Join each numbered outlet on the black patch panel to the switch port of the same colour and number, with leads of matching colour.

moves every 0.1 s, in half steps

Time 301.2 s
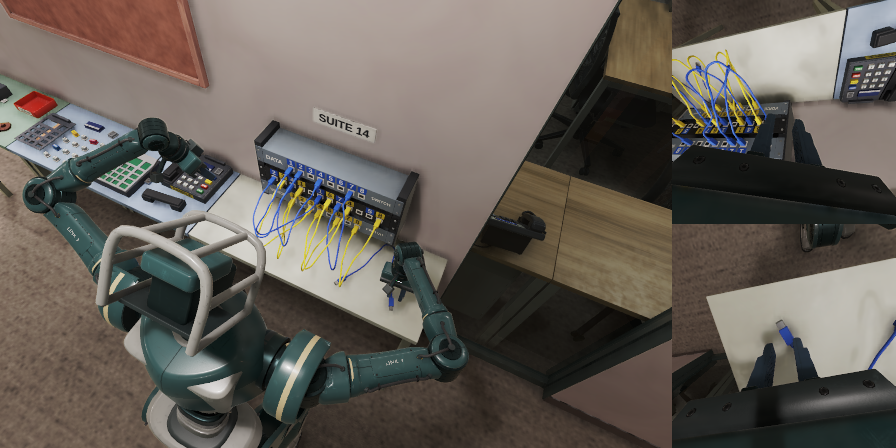C554 R555781383499599487405503531025e566716317 L414708442533590529434500575026e332687401

R501500502502398513500
R500502500502398513500
R500500500502396513500e500498500
R500500500502396513500
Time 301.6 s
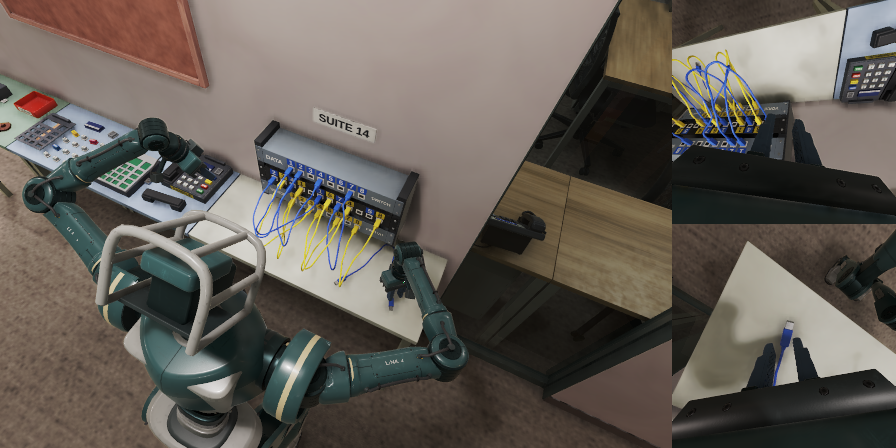C554 R555781383499599487410493456025e566716317 L414708442533590529434500575026e332687401

R500500500502398513500
R500500500502398513500e501496497
R502500499502398513500
R500500500502398513500
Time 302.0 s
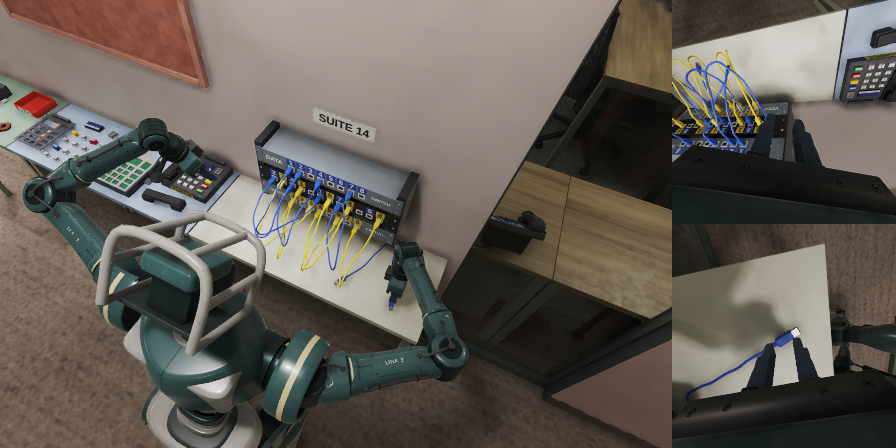C554 R555781383499599487466488407025e566716317 L414708442533590528434500575026e332687401

R500500500502396513500
R500500500502396513500e500498500
R500500500502398513500
R500500500502398513500
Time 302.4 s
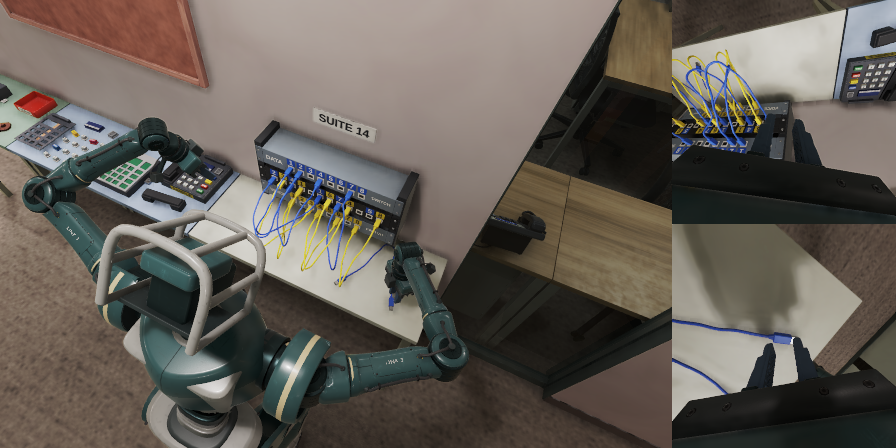C554 R555781383499599487541489410025e566716317 L414708442533590529434500575026e332686401

R500500500502398513500e501496497
R500500500502398513500
R500500500502396513500
R498502501499404512500
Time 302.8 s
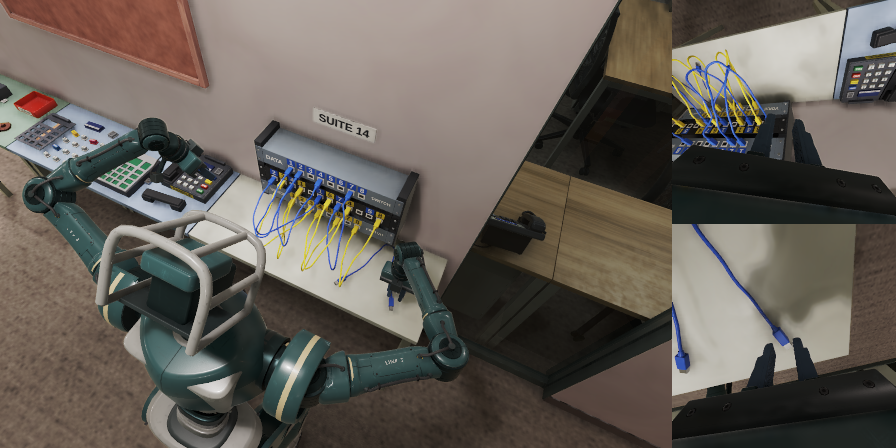C554 R555781383499599487593496463025e566716317 L414708442533590529434500575026e332687401

R495512503487440511500
R491520504477478507500
R493516504481496502500
hold
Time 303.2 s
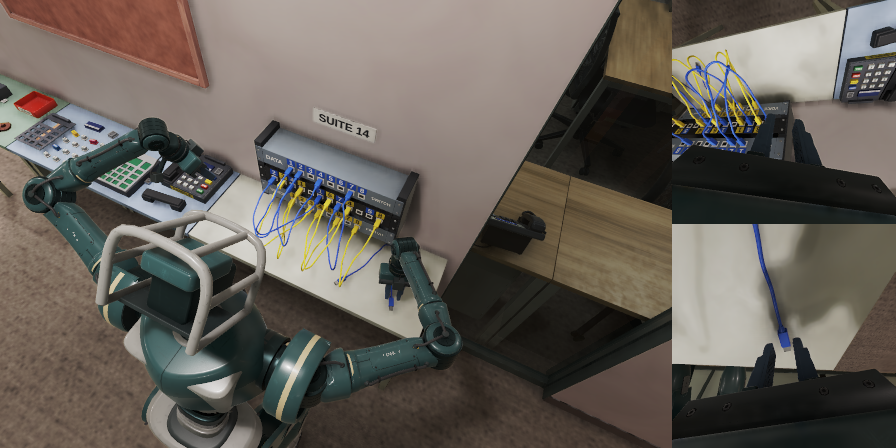C554 R554784383498597475599500489025e565718324 L414708442533590529434500575026e332687401

hold
hold
hold
R499510498
R499520494e501500497
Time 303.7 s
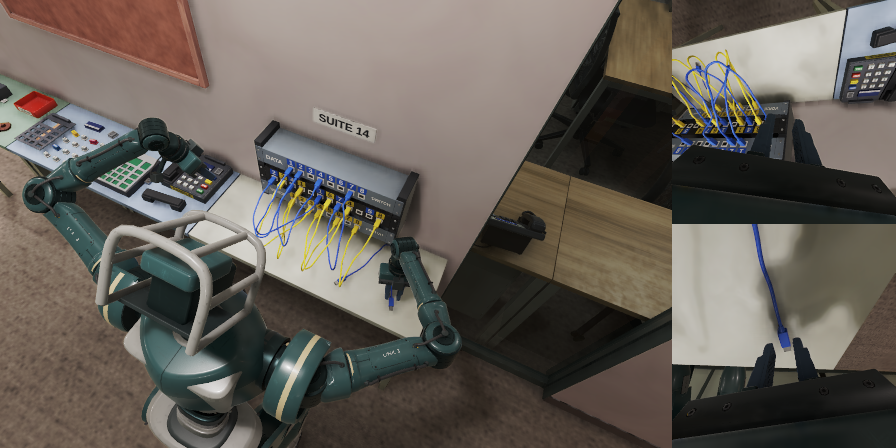C554 R554785383498597475599499489025e564718324 L414708442533590529434500575026e332687401

R500528491
R500528491499502503500
R499524494
R500516496
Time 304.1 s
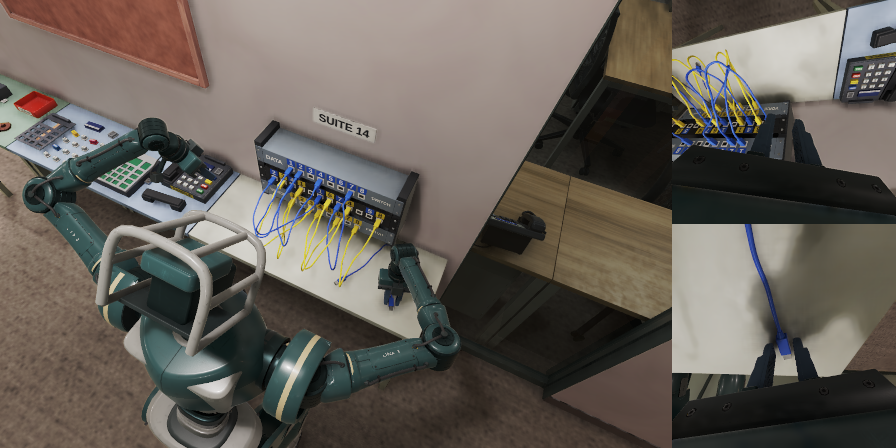C554 R554790381496597475599501488025e565719323 L414708442533590529434500575026e332687401

R499508498
hold
hold
R500502500500500500474
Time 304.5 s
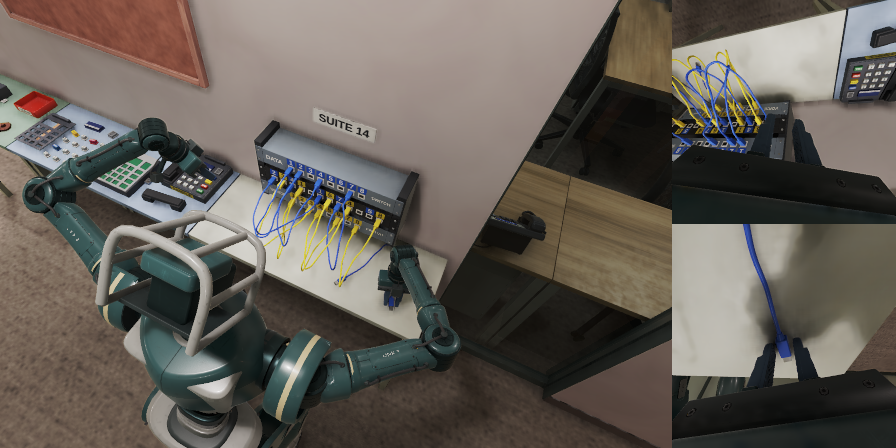C554 R554791381497597475599500488025e565720323 L414708442533590529434500575026e332687401

hold
hold
hold
hold
hold
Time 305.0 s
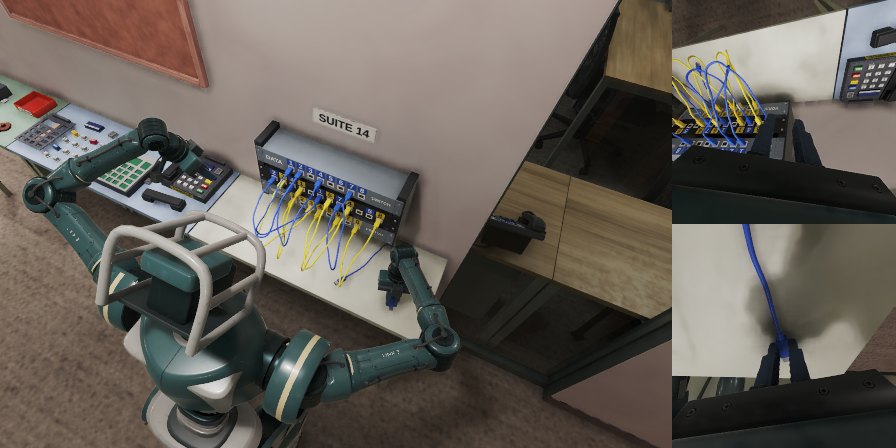C554 R554791381497597475599500488013e565720323 L414708442533590529434500575026e332687401

R505484493 L500500500500500500508
R513462485
R524430477500506500500
R529408473500512500500
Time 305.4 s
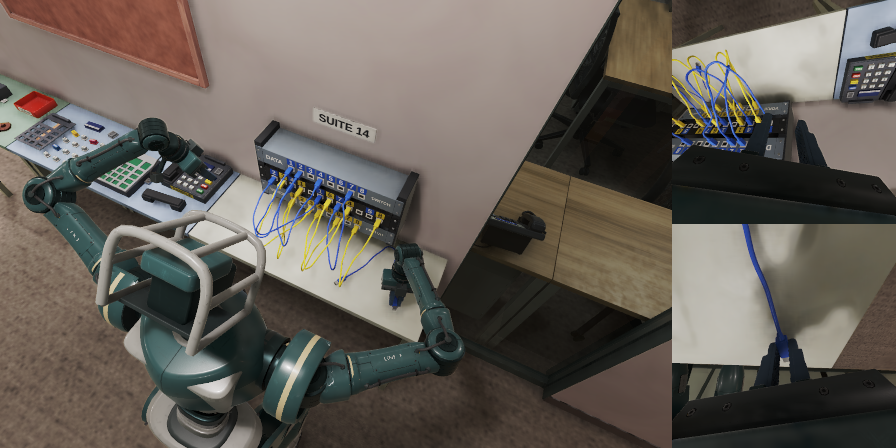C554 R557783378496597475599500487013e566717319 L414708442533590529434500575034e332687401

R524398475500520500500
R514394482500528500500e505460473 Le500500500
R504392489498532501500
R496392495498534501500
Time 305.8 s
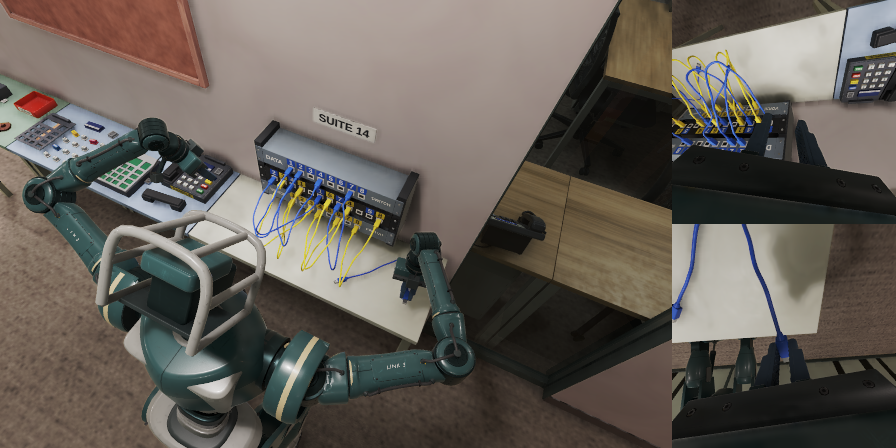C554 R560761374492597477595501469013e567709313 L414708442533590529434500575034e332687401

R489394501497536499500
R485398505499538498500e496464506
R482404509500538500500e494450505
R482410509500538500500e490438503 L502500499
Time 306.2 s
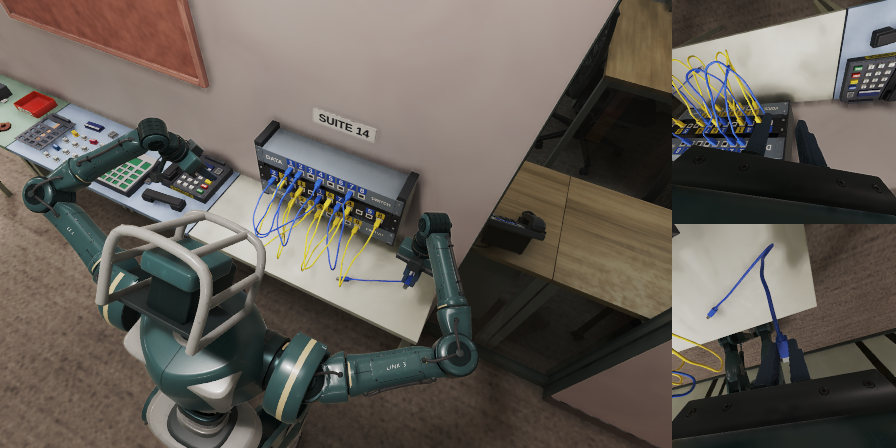C554 R557739375486597479583500444013e566701313 L414708442533590529434500575034e332687401

R480412510500538500500e486432503 L516500492496494500500
R482414509500540500500e484434503 L536500482491488500500
R482416509500540500500e483442502 L557498475484478499500
R480418510498538501500e481446502 L567498469479472497500
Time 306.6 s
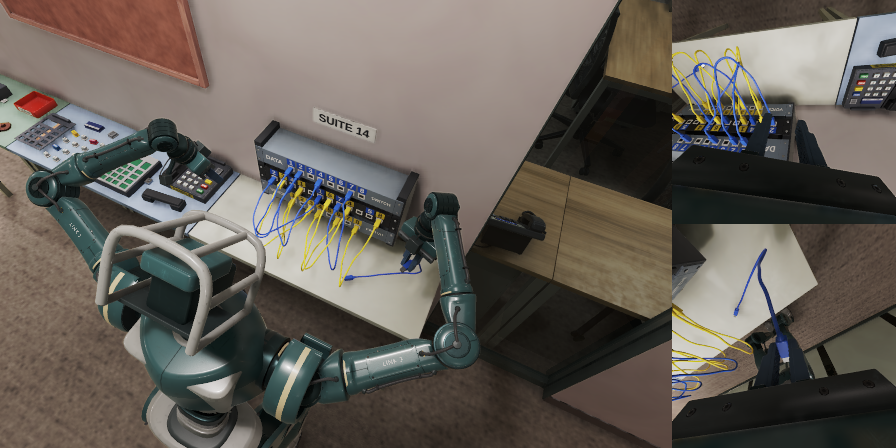C554 R553720377481597485563500422013e563687314 L421707439531592525428505569034e337681404

R480422510499536503500e481454507 L566500470476470496500
R480422510499538503500e482460509 L562500472476470496500
R480426510497538508500e480458510 L557500475476470496500
R480428510495534513500e473450509 L555498476477468498500
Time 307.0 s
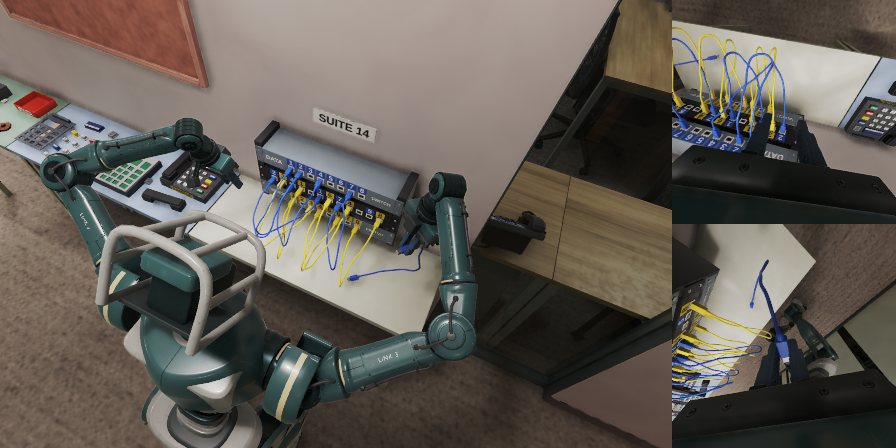C554 R548703379474596490539500408013e559677315 L435707432529595516415518549034e348672407

R482432509493532517500e469448509 L551500477477468498500
R482434509494532519500e468450507 L549500478476470496500
R483436511496532520500e468452502 L548498479476470496500
R481434511497532521500e466456503 L548498479478470495500
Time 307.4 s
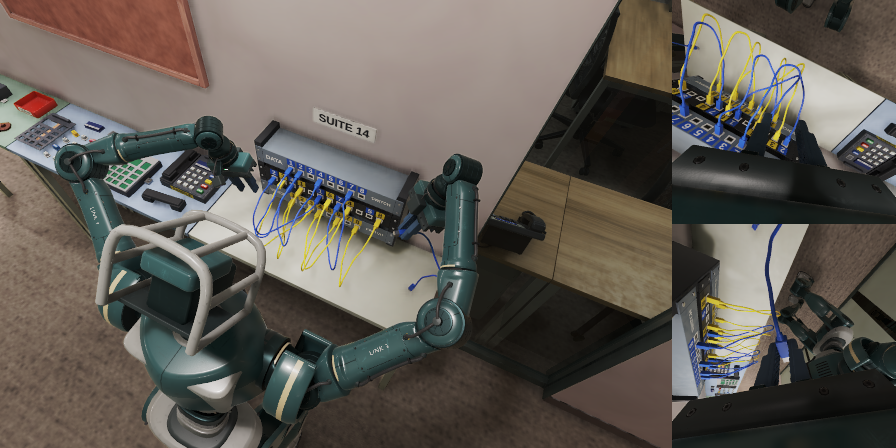C554 R544689381459591494515500401013e552666317 L446707428528596505406526524034e358667410

R480434510500532522500e470464501 L546500480478470495500
R480434510500532522500e475472499 L544500481476470496500
R480434510502532521500 L545498478476470496500
R481432511502532521500 L545498478477470498500
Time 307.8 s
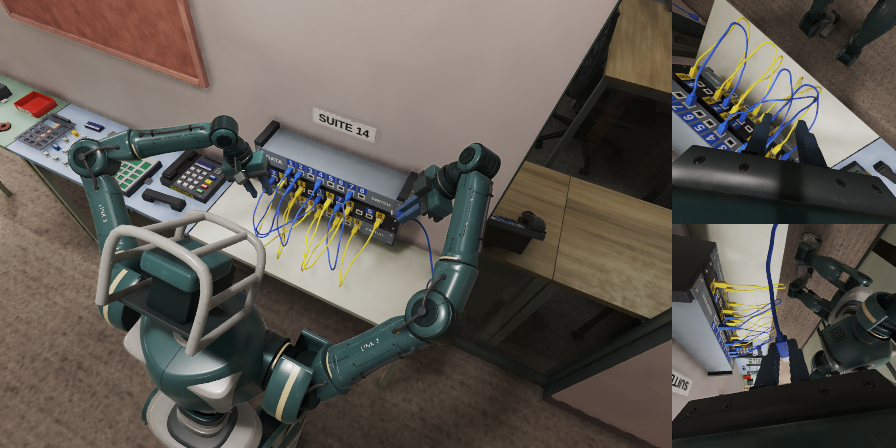C554 R540674383444583505491500400013e547660317 L456707423530595495405530497034e366664411

R480430510502530523500 L546500480477470498500
R478430511505530524500 L546500480476468496500
R479430512507530523500 L544500481476468496500
R479428512507530523500 L544498481478470495500
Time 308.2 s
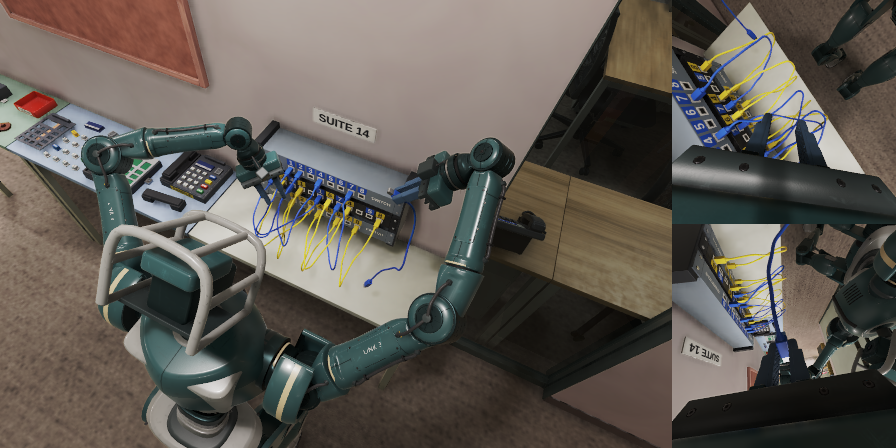C554 R536659385434572522469500405013e548661316 L466707419535593486409529470034e373663412

R479426512509530522500 L546498480478470495500
R479424512511530523500e509508491 L548498479476470496500
R478420511513528523500e508508494 L547498477476470496500e528508511
R477420513514528524500e505504496 L547500477477470498500e526516516
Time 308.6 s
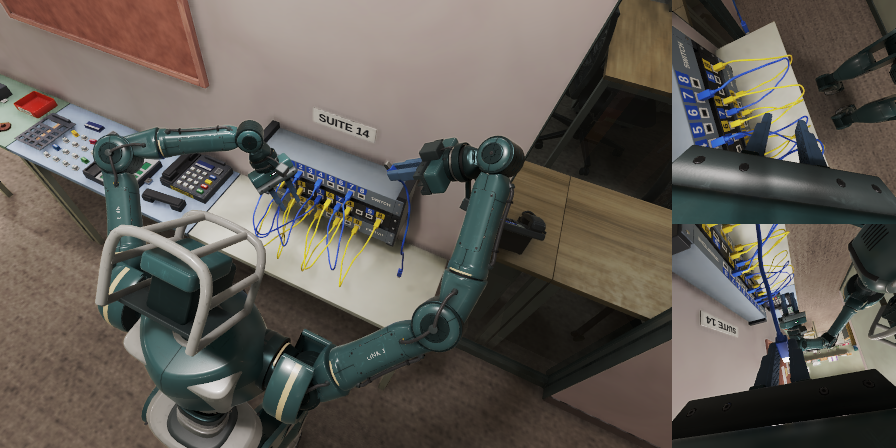C554 R531643388430558542449500414013e549662315 L476706414541589479420524445034e379663413

R474416515516526523500e502500495 L549500478476470496500e528518516
R473412513518524523500e500500500 L553500476476468496500e529518515
R474408515520522523500e496498506 L557500475476468496500e533516513
R473402518521520525500e492496515 L560498473476470496500e536508505
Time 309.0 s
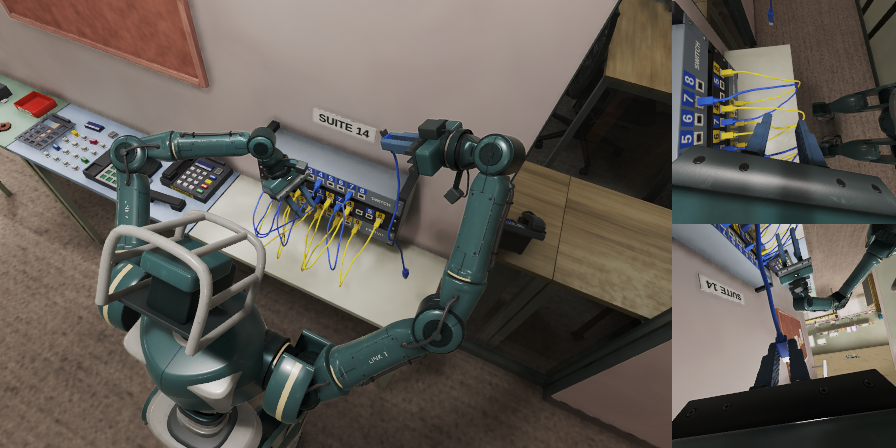C554 R526624391431540561434500425013e549662315 L487707409548583474436514425034e386667417

R471396518524512526500e483490533 L564498471478470495500
R472396520524504526500e475486545 L567498469479470497500
R481418520519500522500e474488542 L560500473481476498500
R492448520514500515500e482494531 L546500480488484497500
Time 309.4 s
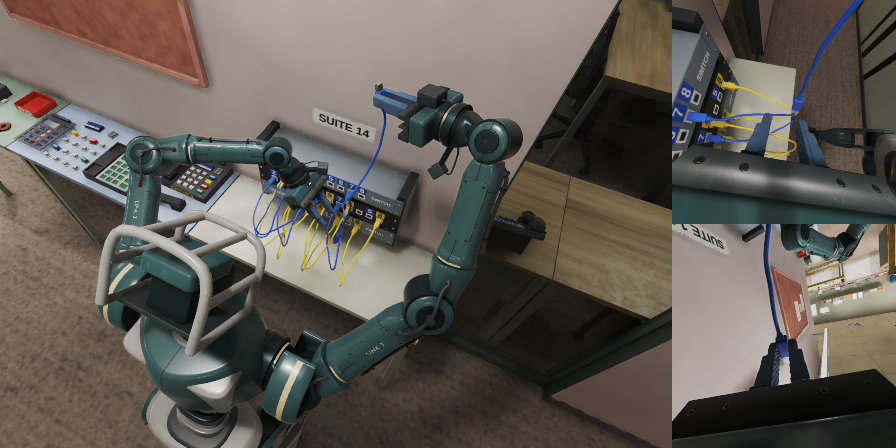C554 R521603395430517569430499429013e544659324 L501706403556578472453502412034e395666415

R496474511e490500516 L525500488495492498500
R497492504504500503500e498500505
R498500501e502502499 L500500500500500500500
Re502502499
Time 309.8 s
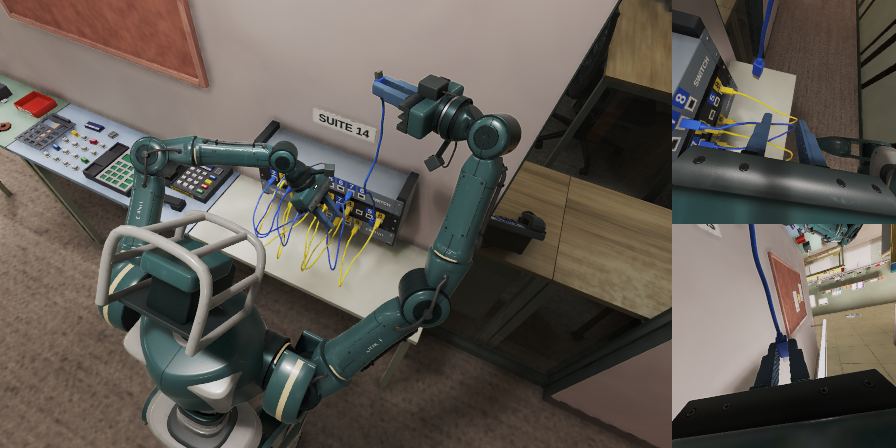C554 R520600396429512570430500429013e543659326 L504706401557577472456500410034e398665414

hold
hold
hold
hold
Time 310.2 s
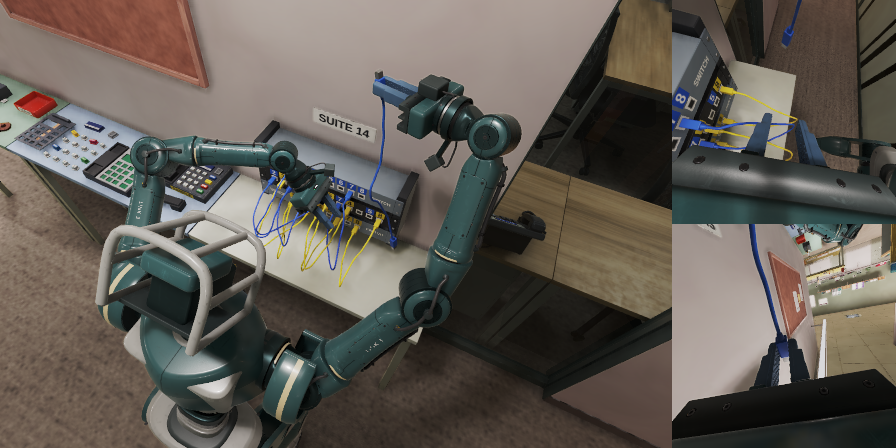C554 R520600397429512570430500429013e543659326 L504706402557577472456500410034e398665415

hold
hold
hold
hold
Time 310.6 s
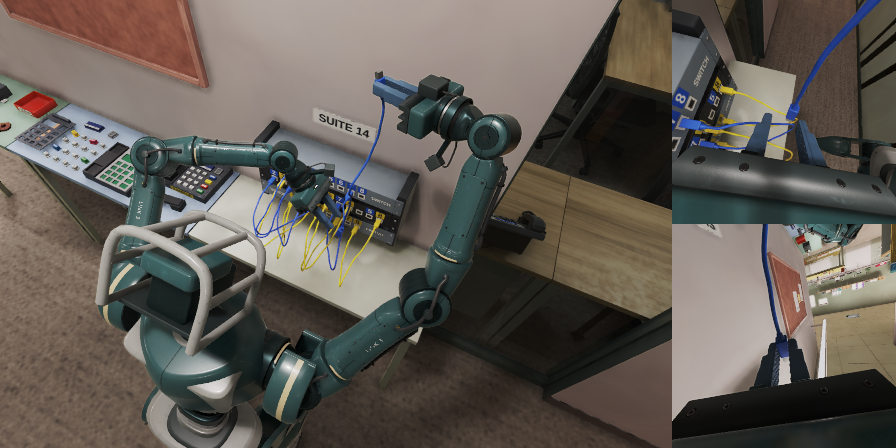C554 R520600397429512570430500429013e543659326 L504706402557577472456500410034e398665415

hold
hold
hold
hold
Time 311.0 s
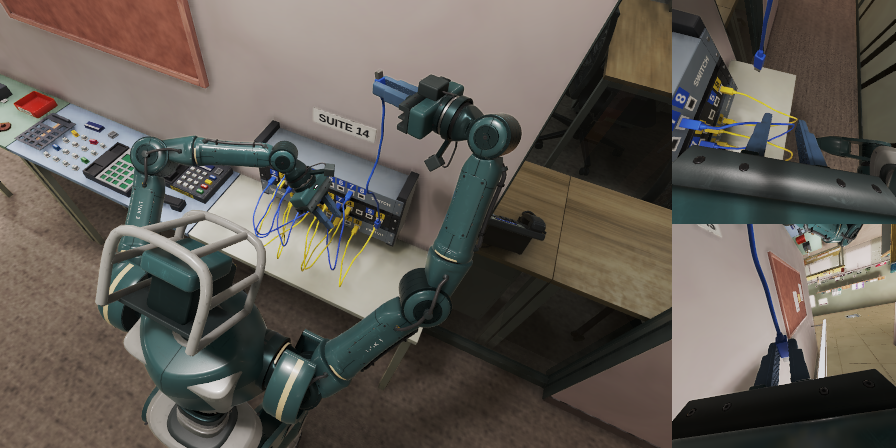C554 R520600397429512570430500429013e543659326 L504706402557577472456500410034e398665415

hold
hold
hold
hold
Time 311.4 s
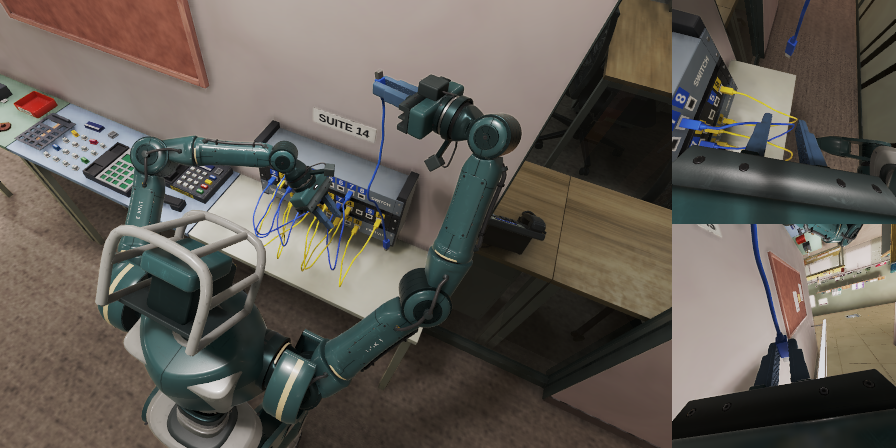C554 R520600397429512570430500429013e543659326 L504706402557577472456500410034e398665415

hold
hold
hold
hold
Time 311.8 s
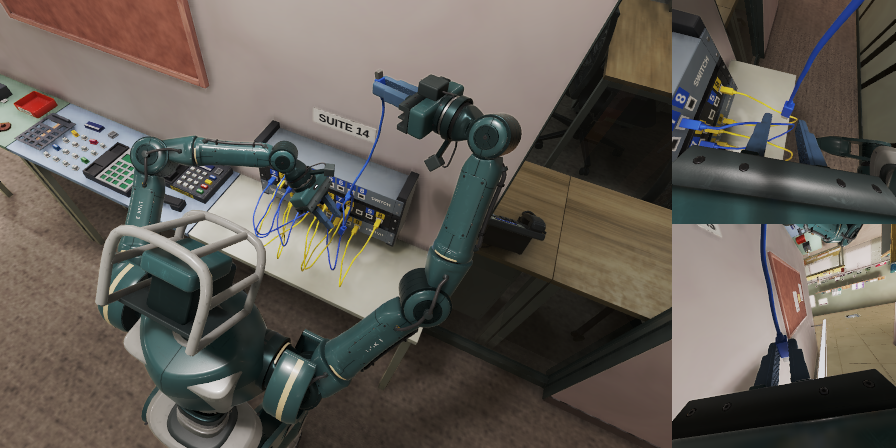C554 R520600397429512570430500429013e543659326 L504706402557577472456500410034e398665415

hold
hold
hold
hold
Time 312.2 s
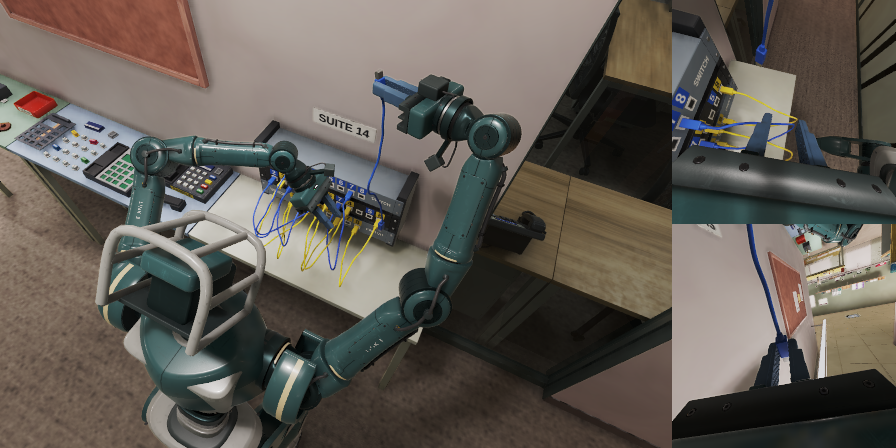C554 R520600397429512570430500429013e543659326 L504706402557577472456500410034e398665415

hold
hold
hold
hold
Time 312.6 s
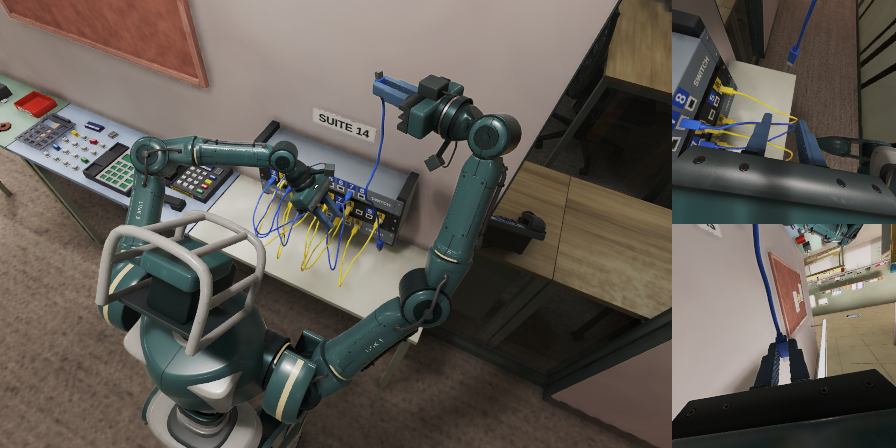C554 R520600397429512570430500429013e543659326 L504706402557577472456500410034e398665415

hold
hold
hold
hold
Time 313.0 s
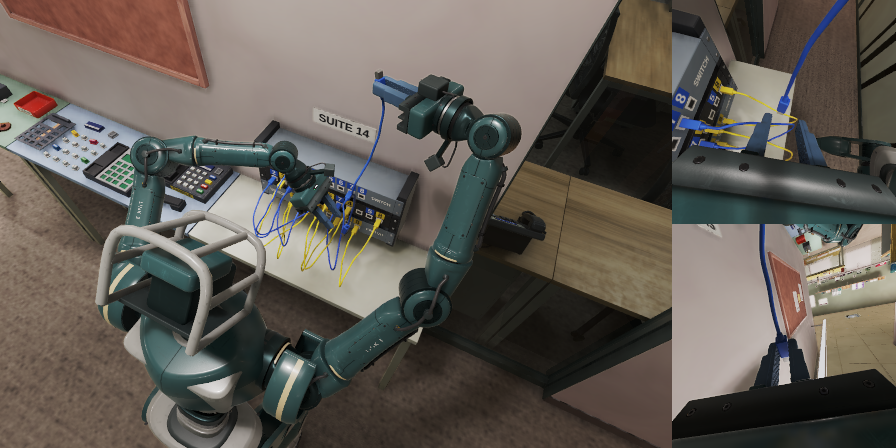C554 R520600397429512570430500429013e543659326 L504706402557577472456500410034e398665415

hold
hold
hold
hold
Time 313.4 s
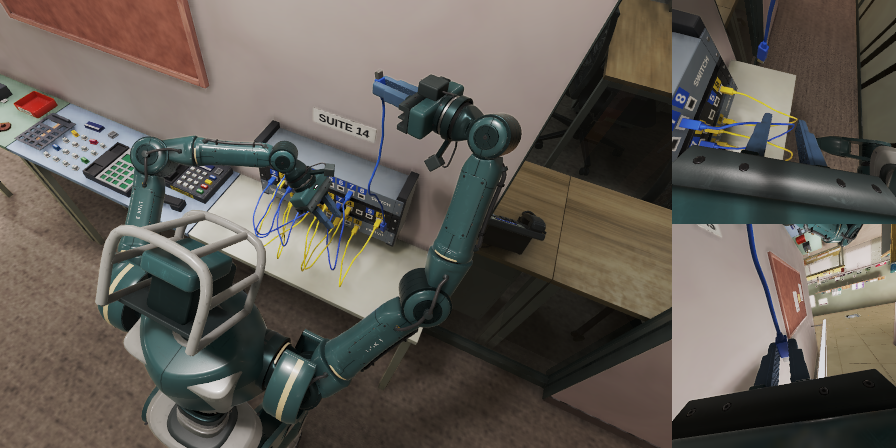C554 R520600397429512570430500429013e543659326 L504706402557577472456500410034e398665415

hold
hold
hold
hold
